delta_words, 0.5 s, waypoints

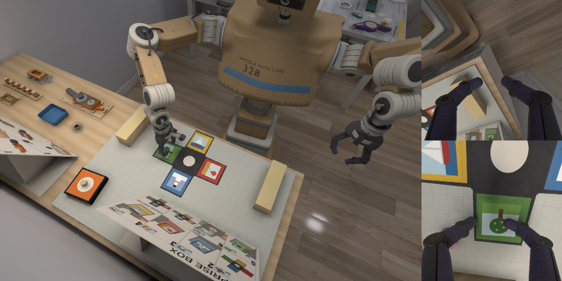R -155 801 481, 3 100 6, -40 6 -92, 43, tips 0 -32 146, 0 27 145. L 425 613 343, 0 100 -1, 64 0 -77, 28, tips 0 23 146, 0 -22 147. Base. Camera 831, 2 84 54, 100 -2 0

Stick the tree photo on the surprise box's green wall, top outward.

R right 2 away 6 tipaway 0 open 5t500500501i500505502 L left 1 near 1 tipaway 0 open 1t500500500i500500500
